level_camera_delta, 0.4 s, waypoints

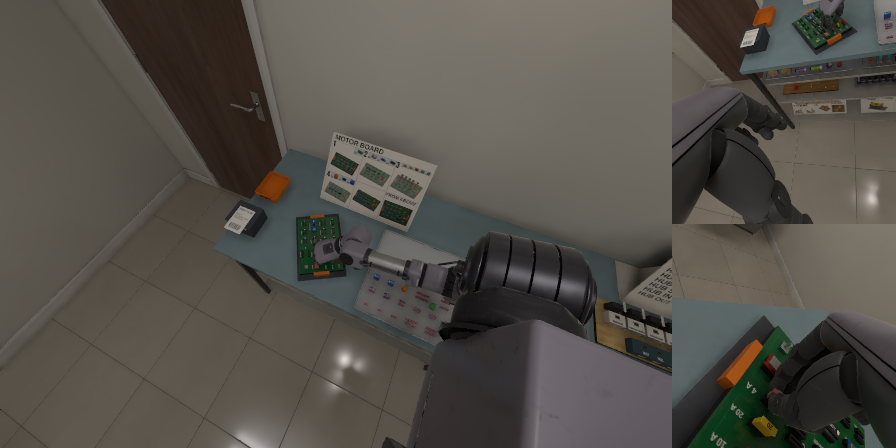R -42 889 350, -7 98 21, -98 -3 -21, 0, tips 15 40 123, 21 54 125, 5 52 124, -12 43 56, -28 40 51. L -290 567 -236, 18 97 -17, 14 -20 -97, 96, tips 15 12 123, 26 -105 124, 5 -106 125, -16 -106 122, -40 -102 103. Base. Head -64 60. Camera 936, 0 87 50, 100 0 0

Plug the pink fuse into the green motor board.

R500506504481500498500t504531484i499485493m500484490r500499501l500499501 L499500500t500500500m500500500 B500500500 E502500
